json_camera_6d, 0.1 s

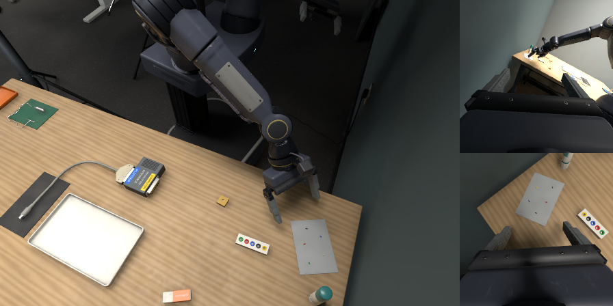R 166 130 690, 31 86 39, -85 44 -29, 110. L 286 -409 879, -17 85 -50, -94 -29 -17, 110. Camera 695, -2 -57 -82
{"right": {"position": [0.166, 0.130, 0.690], "rotation": [0.423, 0.245, -0.872, -0.850, 0.440, -0.289], "gripper": 0.110}, "left": {"position": [0.286, -0.409, 0.879], "rotation": [0.292, -0.439, -0.850, -0.941, -0.290, -0.173], "gripper": 0.110}}

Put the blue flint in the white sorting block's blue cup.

{"right": {"position": [0.172, 0.135, 0.685], "rotation": [0.453, 0.219, -0.864, -0.821, 0.480, -0.308], "gripper": 0.070}, "left": {"position": [0.286, -0.409, 0.879], "rotation": [0.291, -0.439, -0.850, -0.941, -0.290, -0.173], "gripper": 0.110}}
